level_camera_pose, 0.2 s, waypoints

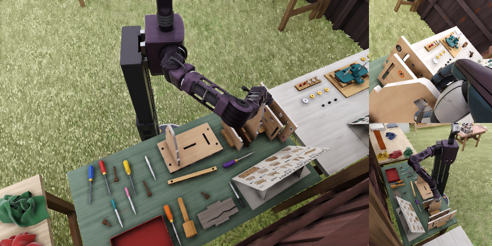R 399 991 685, 0 100 0, 79 0 61, 35, tips 13 16 104, 17 64 105, 4 63 105, -11 64 102, -23 65 92. Base. Camera 1300, 1 87 50, 100 -1 0
R600748421500600500579500561035t500500500i500500500m500500500r500500500l500500500 B500500500

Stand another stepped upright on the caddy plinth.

R600756421500600500579500561036i500501500
